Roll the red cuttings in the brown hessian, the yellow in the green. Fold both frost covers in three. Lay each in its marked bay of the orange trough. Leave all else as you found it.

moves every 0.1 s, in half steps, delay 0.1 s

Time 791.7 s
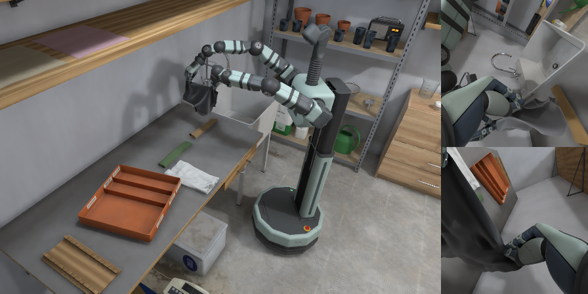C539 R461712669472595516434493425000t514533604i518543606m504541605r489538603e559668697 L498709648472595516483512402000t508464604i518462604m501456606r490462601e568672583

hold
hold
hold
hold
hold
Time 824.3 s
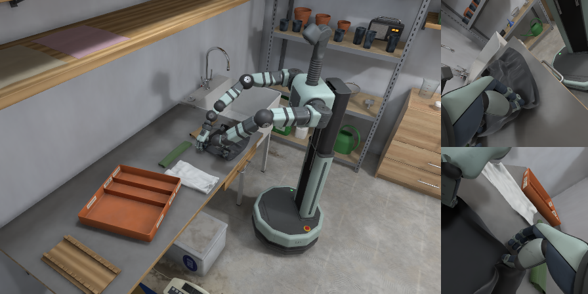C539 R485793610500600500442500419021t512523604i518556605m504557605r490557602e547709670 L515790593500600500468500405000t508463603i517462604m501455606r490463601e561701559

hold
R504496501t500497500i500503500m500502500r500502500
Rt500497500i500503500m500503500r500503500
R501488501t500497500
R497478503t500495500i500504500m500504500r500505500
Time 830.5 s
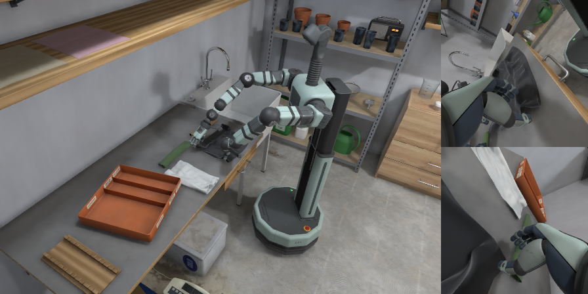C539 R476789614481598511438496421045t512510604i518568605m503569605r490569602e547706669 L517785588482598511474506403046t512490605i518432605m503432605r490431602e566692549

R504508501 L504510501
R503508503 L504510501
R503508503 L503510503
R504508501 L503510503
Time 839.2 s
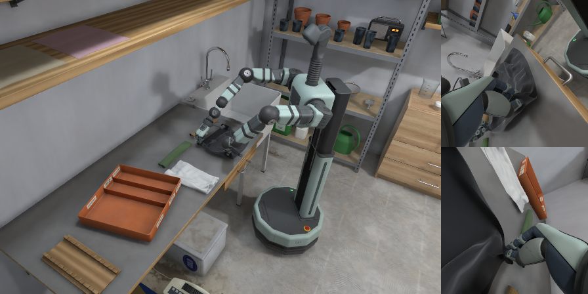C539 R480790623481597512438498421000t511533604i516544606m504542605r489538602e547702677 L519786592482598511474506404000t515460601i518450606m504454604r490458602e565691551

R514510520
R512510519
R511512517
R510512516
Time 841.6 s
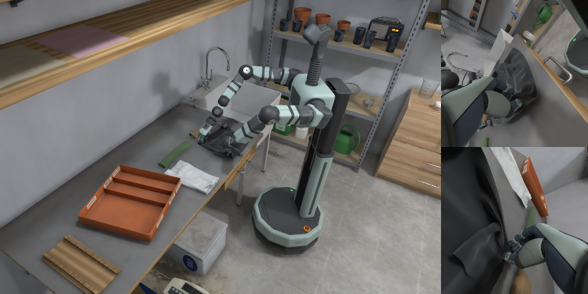C539 R484792630481598511439497421014t512526604i518552605m503553605r489553602e547700684 L519786592482598511474506404000t515460601i518450606m504454604r490458602e565691551

R499480496t500499500i500501500m500501500r500501500
R497478491t500495500i500504500m500504500r500504500
R497480489t500493500i500507500m500507500r500507500
R492484483t500490500i500510500m500510500r500510500
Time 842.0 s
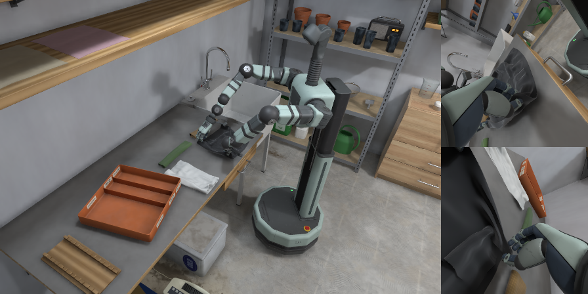C539 R484789628481598511439497421019t512524604i518555605m503555605r489555602e547698684 L519786592482598511474506404000t515460601i518450606m504454604r490458602e565691551

R489488477t500492500i500509500r500508500
R488492473m500505500r500505500
R489494474
R493496479
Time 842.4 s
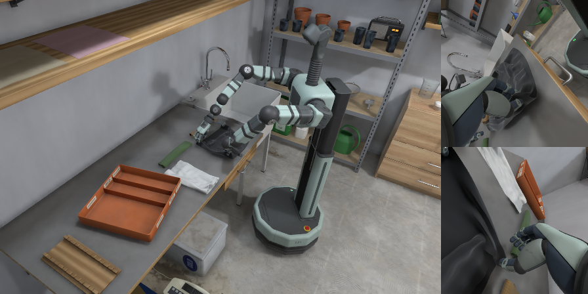C539 R481786624481598511439497421038t512514605i518565605m503565605r489565602e547698679 L519786592482598511474506404000t515460601i518450606m504454604r490458602e565691551

R496498484
hold
hold
R501498501
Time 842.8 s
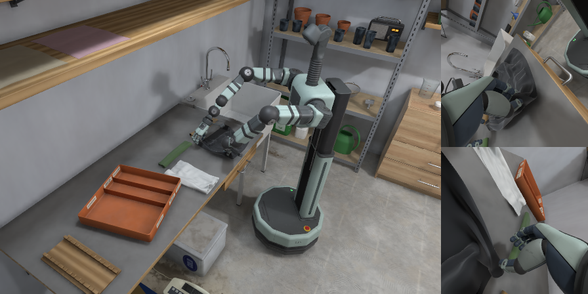C539 R479786620481598511439497421040t512514605i518566605m503566605r489566602e547700675 L519786592482598511474506404000t515460601i518450606m504454604r490458602e565691551

hold
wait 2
R503502500504498499500
R503506500509496494500
R503508497510494493500
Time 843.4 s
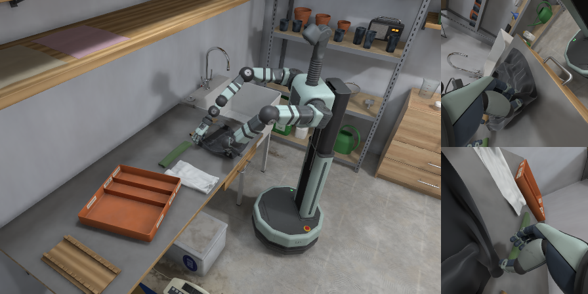C539 R479787620482598512439498421040t512514605i518566605m503566605r489566602e547700674 L519786592482598511474506404000t515460601i518450606m504454604r490458602e565691551

R501508499510494493500
R501510499511494495500
R503510500509494497500
R503508500
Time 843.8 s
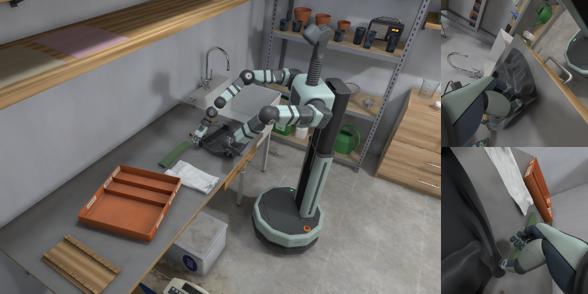C539 R479789619486597519443508418040t512514605i518566605m503566605r489566602e548702669 L519786592482598511474506404000t515460601i518450606m504454604r490458602e565691551

R504508501501500499500
R503510503501500499500
R503510503
R503510503
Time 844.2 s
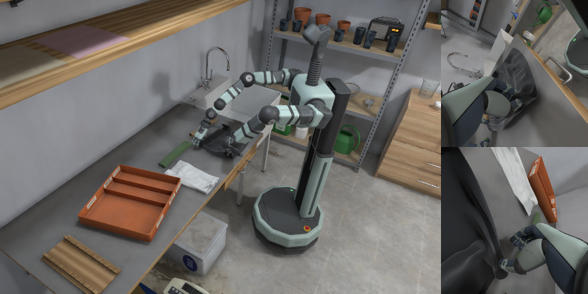C539 R479791619487597521444510418040t512514605i518566605m503566605r489566602e548704667 L519786592482598511474506404000t515460601i518450606m504454604r490458602e565691551

R504510501
R504510501
R501508501
R501506501
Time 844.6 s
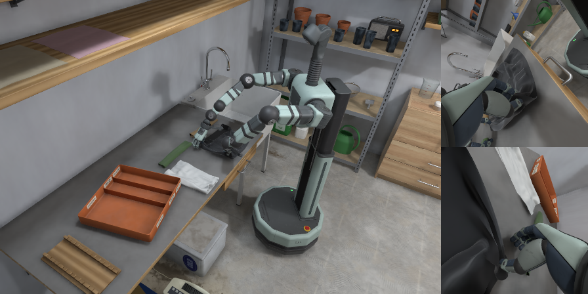C539 R479794619487597521444510417040t512514605i518566605m503566605r489566602e548706666 L519786592482598511474506404000t515460601i518450606m504454604r490458602e565691551

R504504501
hold
hold
hold
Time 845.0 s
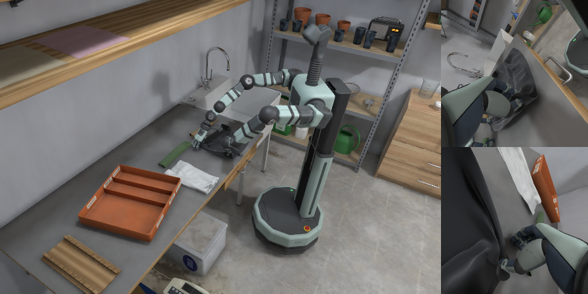C539 R479795619487597521444510417040t512514605i518566605m503566605r489566602e548708666 L519786592482598511474506404000t515460601i518450606m504454604r490458602e565691551

R503500503
R503502503
R503504503
R503506503
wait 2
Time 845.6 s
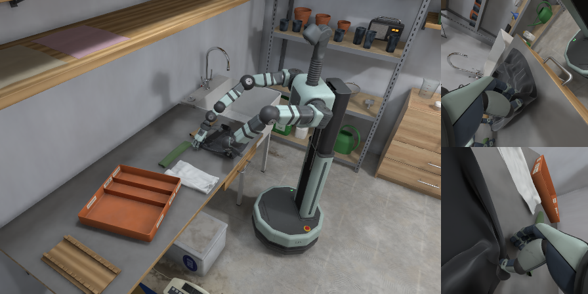C539 R479795619486597520444509417039t512514605i518565605m503566605r489566602e548708666 L519786592482598511474506404000t515460601i518450606m504454604r490458602e565691551

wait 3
R503506506
hold
Rt500502500i500499500m500498500r500498500
R504506507t501505500i500498500m500499500r500494500
R506506509t501513498i500494499m500497499
Rt502524494i500487498m500494499
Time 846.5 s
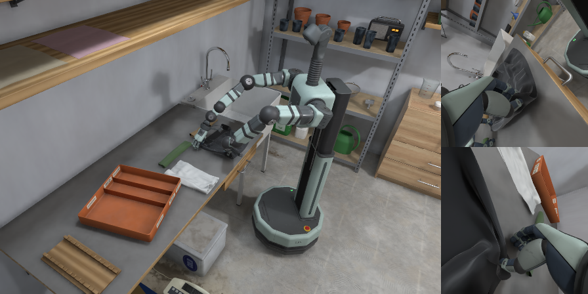C539 R479795619486597520445509417034t512518604i518565605m503564605r489561602e548708666 L519786592482598511474506404000t515460601i518450606m504454604r490458602e565691551

R507506510t502523493i499485497m500493498r500497500
R507504510t503525490i499481496m500490498r500496500 L501498501
R506502509t501513495i500488497r500495500
R504500507t500502501i500495500m500496500r500495500
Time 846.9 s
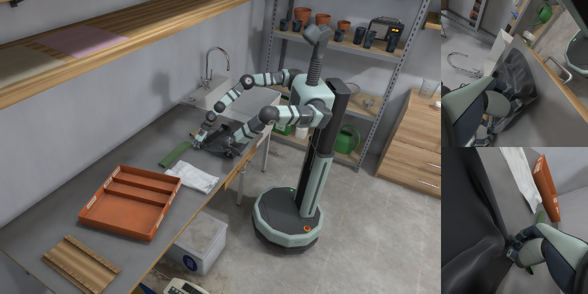C539 R479796620487597520445510417001t514540598i517552603m503555603r489558602e548708667 L518786592482598511474506404000t515460601i518450606m504454604r490458602e565691551

R506502509t501507498i500491498m500496500r500495500
R506504509t500505498r500495500
R504506510t501508497i500489497m500495500r500495500
R505508511t500506497
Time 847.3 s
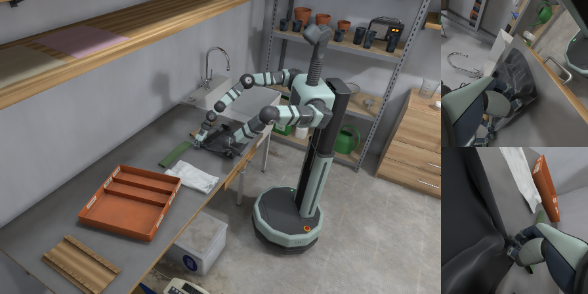C539 R480796621486597520444509417000t515540599i517552604m503551603r489552602e548707668 L519786592482598511474506404000t515460601i518450606m504454604r490458602e565691551

Rt501512494i500486495m500496499r500497500
R508508511t501515492i499483494m501495498r500498500
R508508511t502518490i499481493m501494498r500498500
R508508511t502520488i499479492
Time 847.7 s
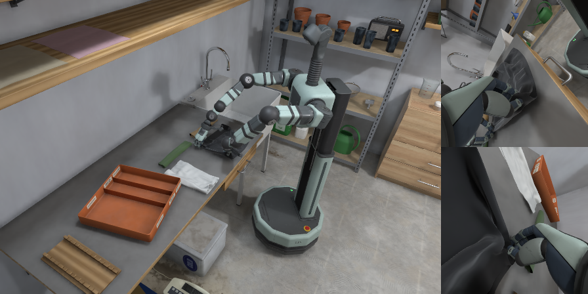C539 R480796621486597520444509417000t514541600i518553605m504548603r489548602e547707668 L519786592482598511474506404000t515460601i518450606m504454604r490458602e565691551

R507508513i499478491m500494497r500498500
R507506513t503521487m500493497
R505506514i502477491r500498500
Ri499477490
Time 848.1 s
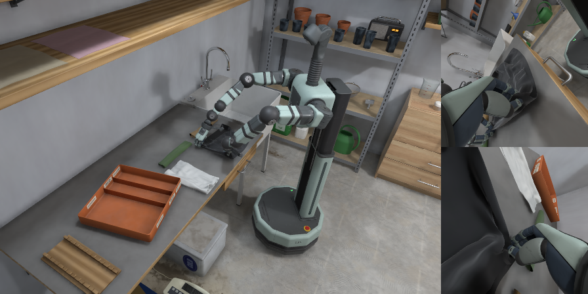C539 R480796622486597520444509417000t514542600i518553605m504547603r489546602e547706669 L519786592482598511474506404000t515460601i518450606m504454604r490458602e565691551

R506508509t503521486m500493497
Ri500476490r500499500
R507508507
Rr500499500
Rt503522486m501493497
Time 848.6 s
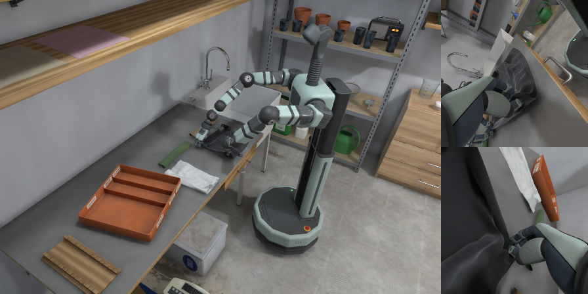C539 R480795622486597520444509417000t514542600i519552606m503546603r489545602e547706670 L519786592482598511474506404000t515460601i518450606m504454604r490458602e565691551

hold
Rr500499500
R507504507i498476489 L503498503
R506494506 L506494506
R504478507 L507486510
R500458506501500499500t504522486 L508478514
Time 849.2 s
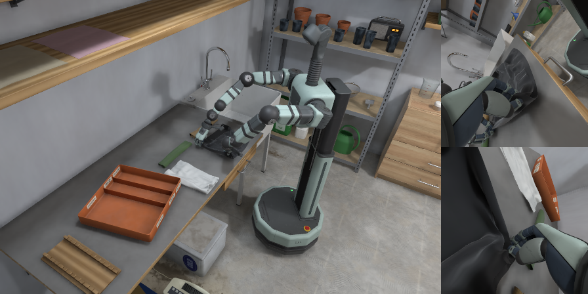C539 R481794623487597521444510417000t513542600i517552606m504546604r489543602e547704670 L519785593482598511474506404000t515460601i518450606m504454604r490458602e565690551

R500446503t503515492i499480492m500495498 L511472517499498501500
R503442503t502508497i499485495m500497499 L512466519
R504440507497500500500t501506498i500486496m500498500 L514460520
R504442513496500501500m500498499r500499500 L514454523
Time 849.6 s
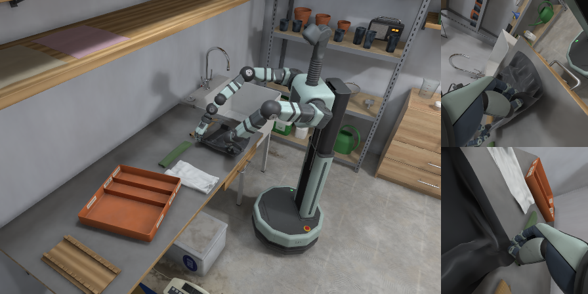C539 R480784624487597521445510417000t513542601i517552606m503546604r489543602e548697671 L521779596481598510474505404000t515460601i518450606m504454604r490458602e566685552

R507444518494500503500 L515452524
R511444520493502504500t501508497i499486495 L515450524
R514444520493502504500m500497499 L514448523
R514448523493502504500 L514446520
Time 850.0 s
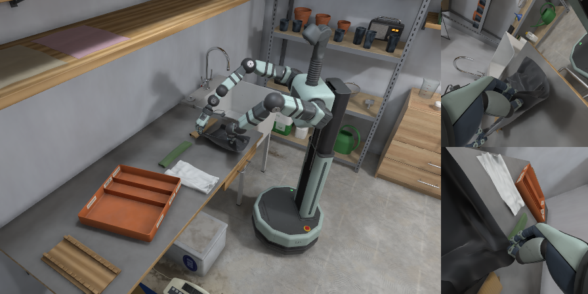C539 R481772627485598517444505418000t514541601i519551607m503546604r489542602e549687678 L523769601481598511474505404000t515460601i518450606m504454604r490458602e569676554

R514450523494502503500 L515446519
R514448523496502504500i498486495r500499500 L512446519
R514446520496500504500m501496498e512474536 L511446517
R511446517 L511444517
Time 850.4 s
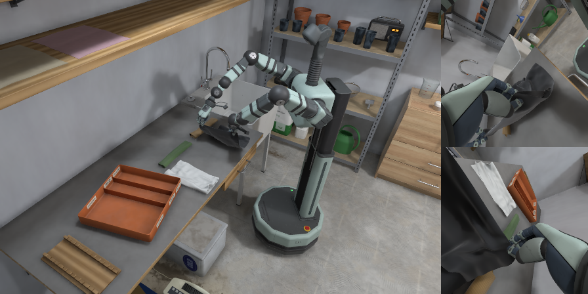C539 R484761632482598513442500418000t514541601i519551607m503546605r489542602e552678686 L526757606481598511474505404000t515460601i518450606m504454604r490458602e574668555

R510444516 L510444516
R511444514 L511444514
R510442513 L510444513
R508442511 L510444513e518482493
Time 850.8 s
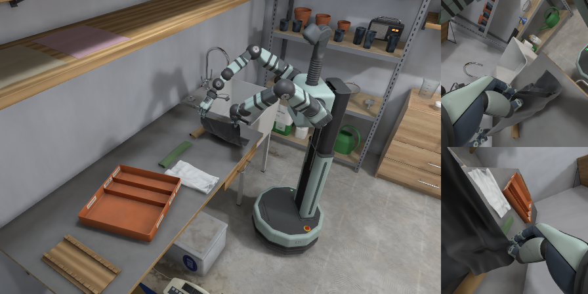C539 R486749635482598512443499418000t513541601i518551607m503546605r489542602e556671692 L528745609481598511474505404000t515460601i518450606m504454604r490458602e579660556

R508442511 L510444513
R508444511 L508446511
R510444513 L508444511
R510442513 L508442511
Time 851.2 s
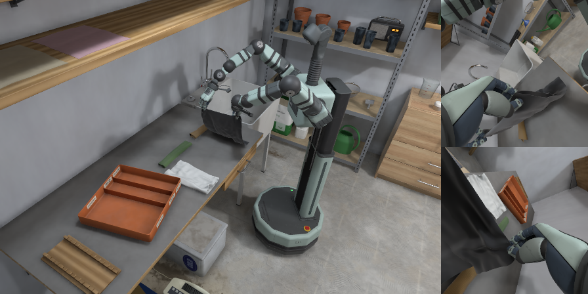C539 R487737637482598512443499418000t513541601i518551607m503546605r489542602e560665694 L530733612481598511474506404000t515460601i518450606m504454604r490458602e584655555

R510442510 L508442511
R508442509 L507444510
R507442510 L506444509
R507442510 L506442509
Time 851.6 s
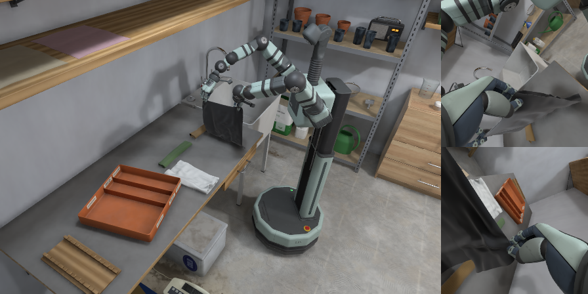C539 R488724640482598512443500418000t513541601i518551607m503546605r489542602e565659696 L531721614481598511474506404000t515460601i518450606m504454604r490458602e589651555

R507442507 L506444509
R508444506 L504446507
R508450506 L506450506
R507460504 L503458503
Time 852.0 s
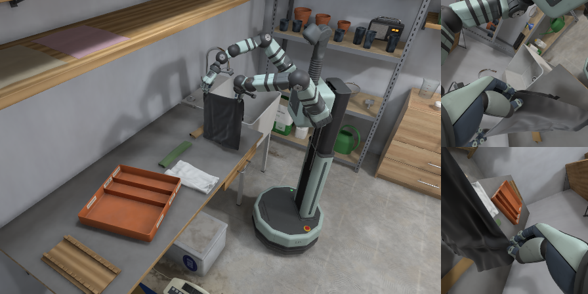C539 R489712641482598512443500418000t513541601i518551607m503546605r489542602e569655696 L532709616481598511474506404000t515460601i518450606m504454604r490458602e593648555

R504470501 L503470503
R501486501
R501496501 L503496500
hold
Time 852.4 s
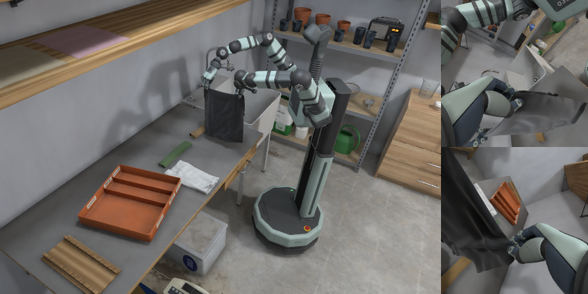C539 R489707642482598512443500418000t513541601i518551607m503546605r489542602e571653695 L532704616481598511474506404000t515460601i518450606m504454604r490458602e594647554

hold
R504498501499500501500
hold
hold
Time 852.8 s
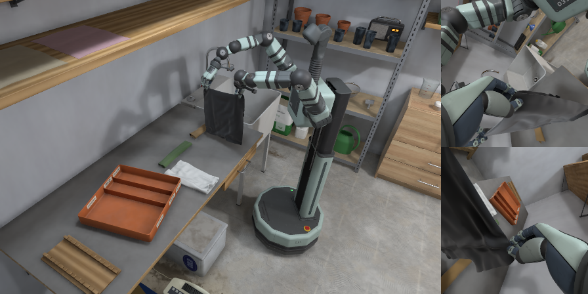C539 R489707642482598512443499418000t513541601i518551607m503546605r489542602e571653696 L532704616481598511474506404000t515460601i518450606m504454604r490458602e594647554

hold
hold
hold
hold
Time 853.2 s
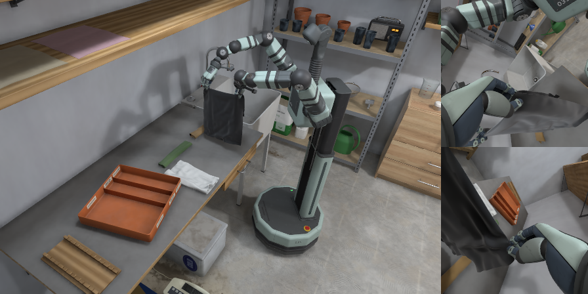C539 R489707642482598512443499418000t513541601i518551607m503546605r489542602e571653696 L532704616481598511474506404000t515460601i518450606m504454604r490458602e594647554

hold
hold
hold
hold
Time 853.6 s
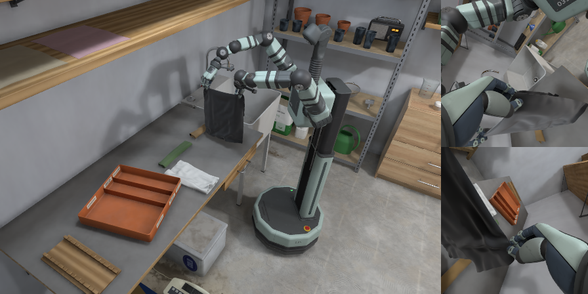C539 R489707642482598512443499418000t513541601i518551607m503546605r489542602e571653696 L532704616481598511474506404000t515460601i518450606m504454604r490458602e594647554

hold
hold
hold
hold
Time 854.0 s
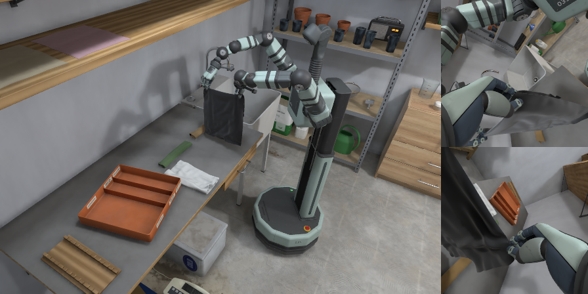C539 R489707642482598512443499418000t513541601i518551607m503546605r489542602e571653696 L532704616481598511474506404000t515460601i518450606m504454604r490458602e594647554

hold
hold
hold
hold
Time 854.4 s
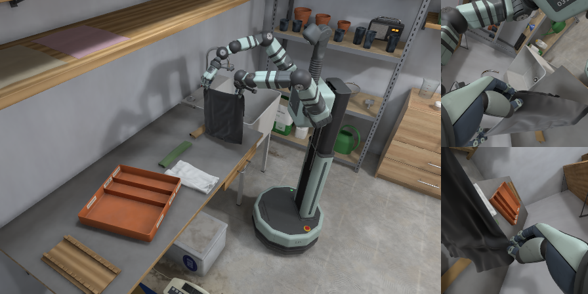C539 R489707642482598512443499418000t513541601i518551607m503546605r489542602e571653696 L532704616481598511474506404000t515460601i518450606m504454604r490458602e594647554

hold
hold
hold
hold
hold
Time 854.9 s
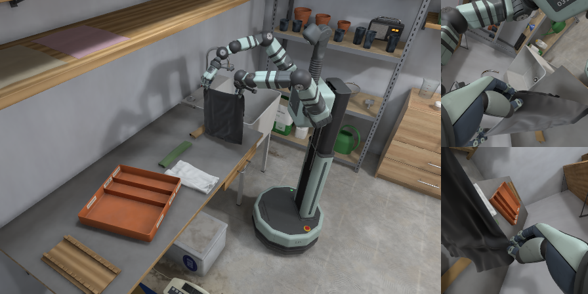C539 R489707642482598512443499418000t513541601i518551607m503546605r489542602e571653696 L532704616481598511474506404000t515460601i518450606m504454604r490458602e594647554

hold
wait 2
R497496508500502500500 L497498508
R490496518 L490496518
R481494529499502501500 L481494529501500501500
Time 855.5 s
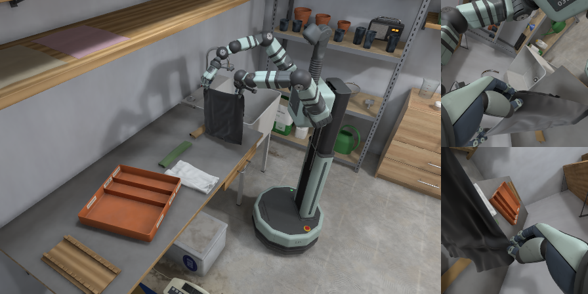C539 R489707643482598512442499418000t513541601i518551607m503546605r489542602e571653696 L532703617481598511474506404000t515460601i518450606m504454604r490458602e594647555

R478494538499504501500 L477494536503498503500
R477492542500504503500 L475494541503498503500
R475490543 L475492543503498503500
R475490543500504503500 L474492542503498503500
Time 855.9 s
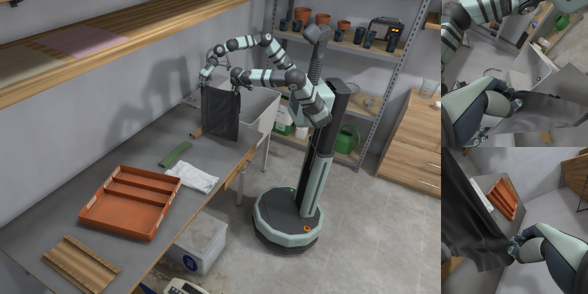C539 R484706650481597512440498420000t513541601i518551607m503546605r489542602e571654697 L526702624480597512475507403000t515460601i518450606m504454604r490458602e589650560

R475492541 L474492542504498504500
R475490541501504501500 L474492539
R474490542500504503500 L474490539503498503500
R474492542500504503500 L475492541503498506500
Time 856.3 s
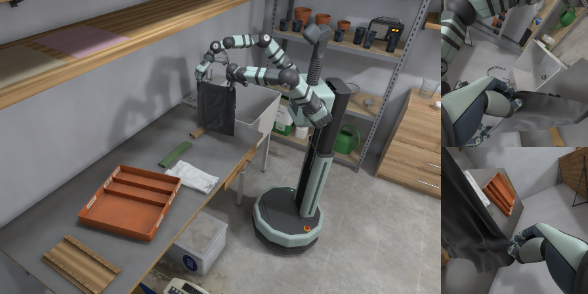C539 R477704661480597513438497421000t513541601i518551607m503546605r489542602e568657699 L519700634477596514476509403000t515460601i518450606m504454604r490458602e582654568

R474492542 L474492542
R475490541500504503500 L474492542503498503500
R475490541 L475492541504498504500
R475490541500504503500 L474492539
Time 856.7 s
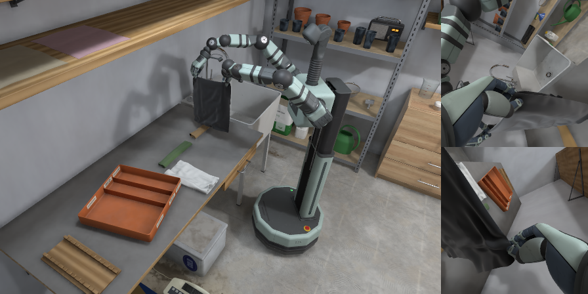C539 R471703669479597513436496423000t513541601i518551607m503546605r489542602e566659698 L514699643475596515477509403000t515460601i518450606m504454604r490458602e578657574

R477492539 L474490539503500503500
R478490538500504503500 L475492538504498504500
R480492536 L478492535
R484492529 L483492528503500503500
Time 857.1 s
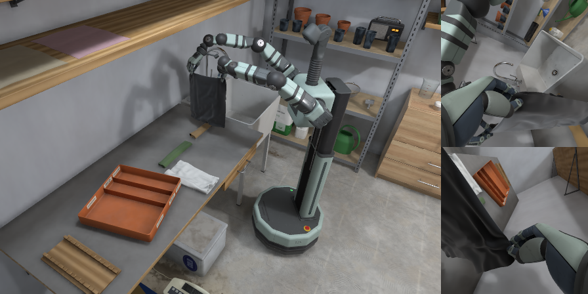C539 R464701679478597513434495425000t513541601i518551607m503546605r489542602e561665697 L506697653472595517478511403000t515460601i518450606m504454604r490458602e572666584

R488494520501502501500 L488494520503500503500
R496496510 L496498507
L503498500
hold
